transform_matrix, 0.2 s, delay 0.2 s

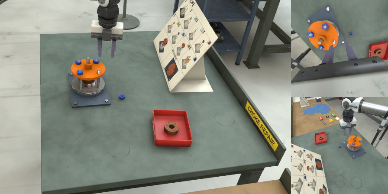R 732 -170 192, -1 0 -100, 92 -40 -1, 36. Base. Camera 323 -1219 896, 39 68 -62, 90 -43 10
matrix: 0.400 0.916 -0.007 0.732 0.916 -0.400 0.001 -0.170 -0.002 -0.007 -1.000 0.192; gripper: 0.036
base: 0.000 0.000 0.000

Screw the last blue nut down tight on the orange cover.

matrix: -0.309 0.951 -0.001 0.777 0.951 0.309 -0.001 -0.214 -0.001 -0.001 -1.000 0.118
